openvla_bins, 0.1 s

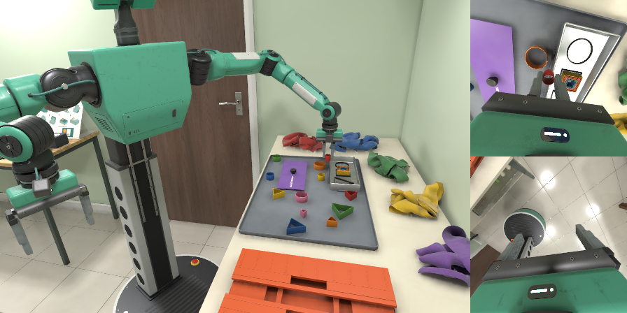R -364 158 610, 7 92 39, -68 33 -65, 110. L 430 -7 1356, 6 92 38, 96 5 -27, 24. Base. Camera 640, -7 -92 -39

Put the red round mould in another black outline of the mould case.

128 128 128 128 128 128 255 142 126 133 128 128 128 50 128 128 128
